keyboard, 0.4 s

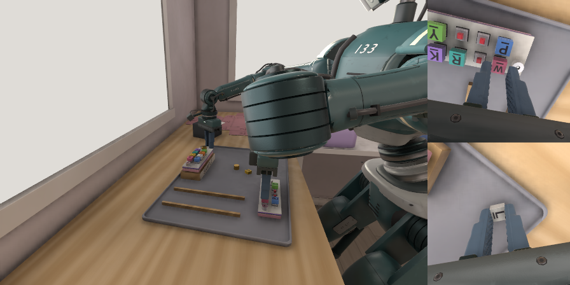R -20 356 982, 0 100 0, -58 0 82, 17. L 133 330 547, 0 100 0, -23 0 -97, 20. Base. Camera 390, 0 33 94, 100 0 0

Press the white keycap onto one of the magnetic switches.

R> d30 r39 s67 q7 x17 L> a65 r25 s32 z8
